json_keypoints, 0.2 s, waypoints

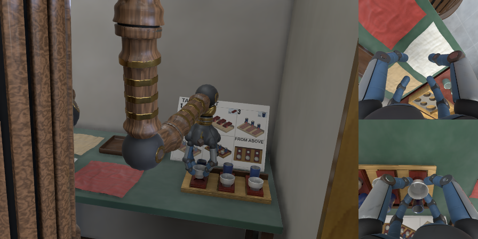R 555 -280 83, 0 0 -100, 56 83 0, 46, tips 0 -33 179, 34 0 179, 0 32 179, -34 0 179. L 448 301 199, 0 -1 -100, -98 -18 0, 79, tips 0 50 179, 49 0 179, 0 -49 179, -49 0 179. Base. Camera -587 -576 617, 91 31 -28, 34 -94 6
{"right": {"points": [555.6, -280.7, 202.5, 536.9, -307.8, 82.5, 573.6, -252.9, 82.5], "thumb": [0.0, -33.2, 179.0], "index": [33.6, -0.1, 179.3], "middle": [0.1, 32.5, 178.9], "ring": [-34.5, -0.1, 178.6]}, "left": {"points": [448.3, 301.9, 318.9, 399.8, 292.1, 198.8, 497.2, 310.1, 198.9], "thumb": [0.0, 49.6, 179.2], "index": [49.1, 0.0, 178.7], "middle": [0.0, -49.0, 178.7], "ring": [-49.1, 0.0, 178.7]}, "base": [0.0, 0.0, 0.000]}

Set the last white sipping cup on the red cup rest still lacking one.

{"right": {"points": [556.7, -281.0, 199.5, 542.1, -302.0, 79.5, 570.4, -259.6, 79.5], "thumb": [0.0, -23.4, 174.8], "index": [19.5, -1.7, 173.3], "middle": [-0.2, 20.5, 173.4], "ring": [-21.2, -0.7, 173.7]}, "left": {"points": [448.2, 301.7, 318.9, 399.6, 291.9, 198.9, 497.3, 310.0, 199.0], "thumb": [0.0, 49.6, 179.3], "index": [49.4, 0.0, 178.8], "middle": [0.0, -49.4, 178.8], "ring": [-49.4, 0.0, 178.7]}}
